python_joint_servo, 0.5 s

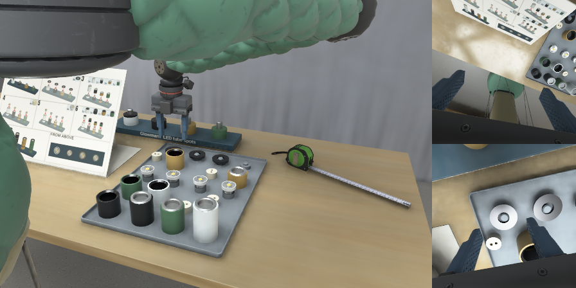R joints 85 33 -108 92 85 -70 70, 811 -115 74, 0 0 -100, -16 -99 0, 65. L joints 108 50 -89 122 -73 97 -107, 618 174 483, 0 0 -100, 0 -100 0, 110. Torso joints 815. Camera -150 -400 511, 89 14 -43, 16 -99 1
right.servo_j([1.491, 0.575, -1.882, 1.613, 1.475, -1.216, 1.228])
right.gripper.move(0.065)
left.servo_j([1.880, 0.879, -1.545, 2.135, -1.269, 1.685, -1.865])
left.gripper.move(0.110)
torso.move(0.815)

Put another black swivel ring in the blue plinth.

right.servo_j([1.445, 0.560, -1.886, 1.578, 1.445, -1.187, 1.223])
